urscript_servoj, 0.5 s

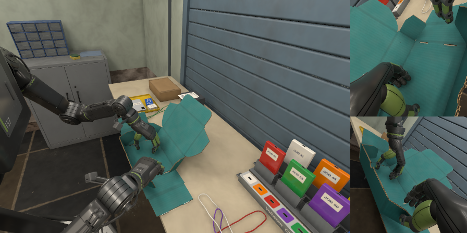R joints -3 28 -6 121 55 -57 -27, 421 -148 66, 27 27 -92, 65 65 38, 26, tips 15 25 125, 21 66 126, 4 66 125, -12 66 122, -28 69 110. L joints 28 14 -39 101 24 -82 12, 465 36 21, -9 5 -99, -84 53 10, 54, tips 14 -13 124, 21 -84 125, 4 -80 125, -12 -81 122, -28 -83 110. Torso joints 457. Base. Camera 319 -568 592, 36 76 -55, 91 -42 2
servoj([-0.0499, 0.4933, -0.1125, 2.1163, 0.9549, -0.9939, -0.4709]) # right
rq_move(187) # right
set_thumb([0.015, 0.025, 0.125]) # right
set_index([0.021, 0.066, 0.126]) # right
set_middle([0.004, 0.066, 0.125]) # right
set_ring([-0.012, 0.066, 0.122]) # right
set_little([-0.028, 0.069, 0.110]) # right
servoj([0.4855, 0.2451, -0.6873, 1.7686, 0.4107, -1.4393, 0.2122]) # left
rq_move(113) # left
set_thumb([0.014, -0.013, 0.124]) # left
set_index([0.021, -0.084, 0.125]) # left
set_middle([0.004, -0.080, 0.125]) # left
set_ring([-0.012, -0.081, 0.122]) # left
set_little([-0.028, -0.083, 0.110]) # left
set_torso([0.457])
set_base([0.000, 0.000, 0.0000])

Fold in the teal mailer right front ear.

servoj([0.2561, 0.4266, -0.3568, 2.0225, 0.8602, -1.2599, -0.3611]) # right
rq_move(197) # right
set_thumb([0.015, 0.029, 0.124]) # right
set_index([0.021, 0.066, 0.125]) # right
set_little([-0.028, 0.068, 0.110]) # right
servoj([0.4828, 0.2441, -0.7011, 1.7371, 0.4175, -1.4623, 0.2035]) # left
rq_move(134) # left
set_thumb([0.015, -0.013, 0.124]) # left
set_index([0.021, -0.068, 0.124]) # left
set_middle([0.004, -0.081, 0.125]) # left
set_little([-0.028, -0.084, 0.109]) # left
set_base([0.000, 0.000, -0.0001])
